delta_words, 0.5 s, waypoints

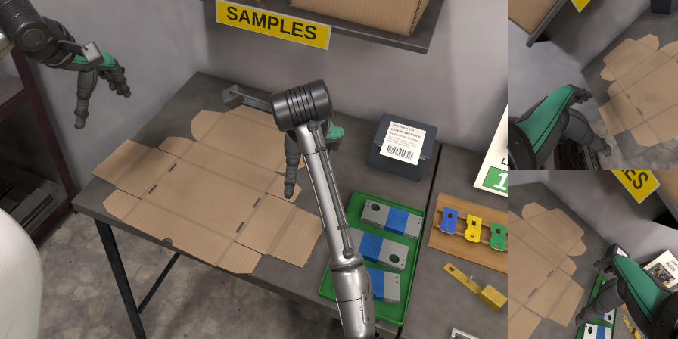R 96 538 531, 0 100 -6, 39 6 92, 96, tips 15 -12 123, 21 106 124, 4 106 125, -13 107 122, -28 104 102. L -256 509 650, -5 100 -5, -45 -6 -89, 96, tips 15 12 123, 21 -106 124, 4 -106 125, -12 -107 122, -28 -104 102. Base. Camera 1549, 2 71 70, 100 -3 0

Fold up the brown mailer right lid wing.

R right 12 down 82 away 11 tipnear 4 ccw 3 L right 26 down 113 away 66 tipnear 2 cw 3 tipleft 3 B500500500
